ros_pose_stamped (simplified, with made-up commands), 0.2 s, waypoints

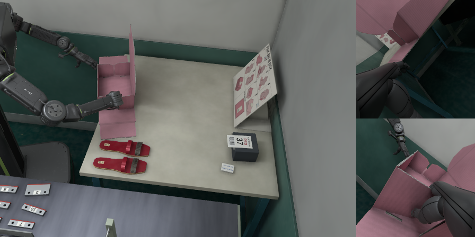R 530 -116 830, -10 22 -97, 20 96 20, 0, tips 9 39 103, 18 45 106, 3 50 107, -11 39 102, -23 41 92. L 416 307 759, 18 -10 -98, -82 54 -21, 81, tips 13 31 89, 18 -110 90, 4 -111 90, -10 -111 88, -26 -103 72. Base. Camera 477 -1431 2045, 22 67 -71, 97 -25 6
right_pose: {position: {x: 0.5298, y: -0.1160, z: 0.8304}, orientation: {x: -0.094, y: -0.988, z: -0.105, w: 0.061}}
right_gripper: {position: 0.0000}
right_thumb: {thumb_x: 0.0092, thumb_y: 0.0393, thumb_z: 0.1025}
right_index: {index_x: 0.0176, index_y: 0.0453, index_z: 0.1059}
right_middle: {middle_x: 0.0033, middle_y: 0.0503, middle_z: 0.1068}
right_ring: {ring_x: -0.0108, ring_y: 0.0389, ring_z: 0.1024}
right_little: {little_x: -0.0234, little_y: 0.0409, little_z: 0.0921}
left_pose: {position: {x: 0.4160, y: 0.3072, z: 0.7588}, orientation: {x: -0.473, y: 0.875, z: -0.089, w: 0.057}}
left_gripper: {position: 0.0806}
left_thumb: {thumb_x: 0.0125, thumb_y: 0.0311, thumb_z: 0.0891}
left_index: {index_x: 0.0181, index_y: -0.1101, index_z: 0.0897}
left_middle: {middle_x: 0.0038, middle_y: -0.1106, middle_z: 0.0904}
left_ring: {ring_x: -0.0102, ring_y: -0.1109, ring_z: 0.0879}
left_little: {little_x: -0.0256, little_y: -0.1035, little_z: 0.0720}
base: {forward: 0.0000, left: 0.0000, turn_left: 0.000}

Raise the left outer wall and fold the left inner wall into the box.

right_pose: {position: {x: 0.5284, y: -0.1165, z: 0.8209}, orientation: {x: -0.093, y: -0.988, z: -0.104, w: 0.067}}
right_gripper: {position: 0.0002}
right_thumb: {thumb_x: 0.0196, thumb_y: 0.0758, thumb_z: 0.0755}
right_index: {index_x: 0.0157, index_y: 0.0196, index_z: 0.0916}
right_middle: {middle_x: 0.0042, middle_y: 0.0334, middle_z: 0.0984}
right_little: {little_x: -0.0231, little_y: 0.0409, little_z: 0.0921}
left_pose: {position: {x: 0.4298, y: 0.2982, z: 0.7361}, orientation: {x: -0.477, y: 0.872, z: -0.089, w: 0.057}}
left_thumb: {thumb_x: 0.0122, thumb_y: 0.0309, thumb_z: 0.0889}
left_index: {index_x: 0.0180, index_y: -0.1101, index_z: 0.0896}
left_middle: {middle_x: 0.0038, middle_y: -0.1107, middle_z: 0.0903}
left_ring: {ring_x: -0.0101, ring_y: -0.1109, ring_z: 0.0878}
left_little: {little_x: -0.0264, little_y: -0.1051, little_z: 0.0694}
base: {forward: 0.0000, left: -0.0001, turn_left: 0.000}
